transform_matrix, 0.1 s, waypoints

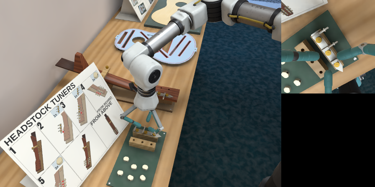R 487 -78 898, 0 -1 -100, -85 -52 0, 34, tips 0 -23 167, 21 12 167, -20 12 167. Base. Camera 274 485 1668, 28 -67 -69, -92 -38 0
matrix: 0.523 -0.852 0.001 0.487 -0.852 -0.523 -0.005 -0.078 0.005 0.002 -1.000 0.898; gripper: 0.034; thumb: 0.000 -0.023 0.167; index: 0.021 0.012 0.167; middle: -0.020 0.012 0.167
base: 0.000 0.000 0.000

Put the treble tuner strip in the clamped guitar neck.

matrix: 0.522 -0.853 0.001 0.486 -0.853 -0.522 -0.005 -0.078 0.005 0.002 -1.000 0.866; gripper: 0.033; index: 0.020 0.012 0.167
